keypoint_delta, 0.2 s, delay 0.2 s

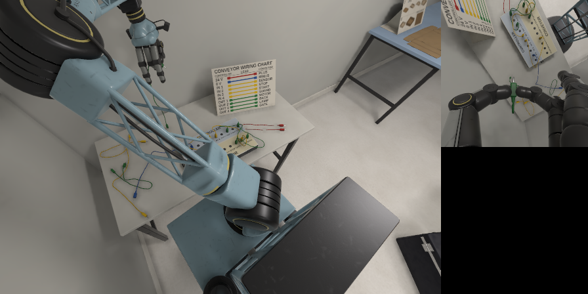R -257 490 725, 19 98 -2, -6 -1 -100, 6, tips 0 -18 157, 30 95 176, 0 12 160, -30 95 176. Base. Head -37 58. Camera 971, 0 85 53, 100 0 0

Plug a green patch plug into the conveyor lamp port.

R542613464494500497497500509t500512493m500479487r500499501 B500500500
